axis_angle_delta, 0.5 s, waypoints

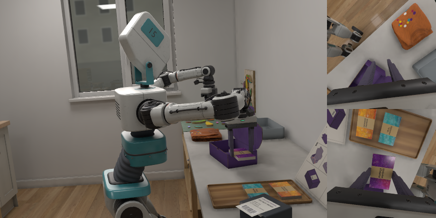R 434 -240 116, 0 -1 -100, -99 15 0, 76. L 486 209 202, 0 0 -100, 73 68 0, 44. Base. Camera -211 -1413 559, 25 95 -17, 96 -26 -7

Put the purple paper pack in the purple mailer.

right position: 5.2 18.3 0.1; rotation: 0.07 -0.07 1.00 6.8; gripper: 7.1
left position: 0.0 0.0 0.0; rotation: -0.94 0.34 0.04 0.1
base: 0.0 0.0 0.0
